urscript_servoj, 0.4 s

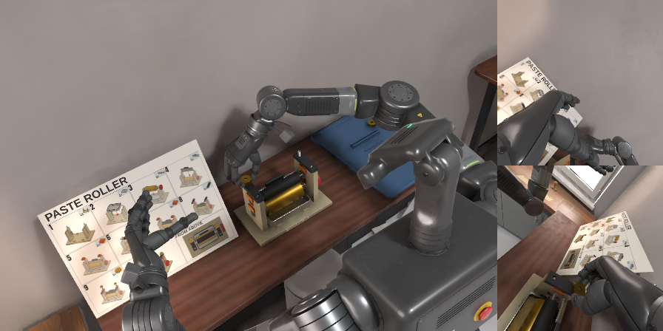R joints 109 6 -88 68 116 -65 -27, 503 124 164, 0 -1 -100, 5 100 -1, 20, tips 15 30 124, 21 64 125, 3 66 126, -13 60 122, -27 61 109. L joints 37 37 53 129 86 -92 86, 355 366 360, 47 -88 7, -88 -47 -3, 96, tips 15 12 123, 21 -106 124, 4 -106 125, -13 -107 122, -28 -104 102. Torso joints 226. Base. Camera -252 457 1002, 66 -30 -69, -51 -85 -11
servoj([1.9008, 0.1077, -1.5333, 1.1891, 2.0331, -1.1330, -0.4672]) # right
rq_move(203) # right
set_thumb([0.015, 0.030, 0.124]) # right
set_index([0.021, 0.064, 0.125]) # right
set_middle([0.003, 0.066, 0.126]) # right
set_ring([-0.013, 0.060, 0.122]) # right
set_little([-0.027, 0.061, 0.109]) # right
servoj([0.6511, 0.6503, 0.9335, 2.2544, 1.5080, -1.6072, 1.5095]) # left
rq_move(0) # left
set_thumb([0.015, 0.012, 0.123]) # left
set_index([0.021, -0.106, 0.124]) # left
set_middle([0.004, -0.106, 0.125]) # left
set_ring([-0.013, -0.107, 0.122]) # left
set_little([-0.028, -0.104, 0.102]) # left
set_torso([0.226])
set_base([0.000, 0.000, 0.0000])

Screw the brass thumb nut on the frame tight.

servoj([2.0928, 0.1455, -1.7511, 1.4580, 1.7161, -0.9158, 0.4723]) # right
rq_move(242) # right
set_thumb([0.018, 0.058, 0.113]) # right
set_index([0.020, 0.048, 0.120]) # right
set_middle([0.004, 0.054, 0.122]) # right
servoj([0.6517, 0.6509, 0.9307, 2.2552, 1.5061, -1.6062, 1.5107]) # left
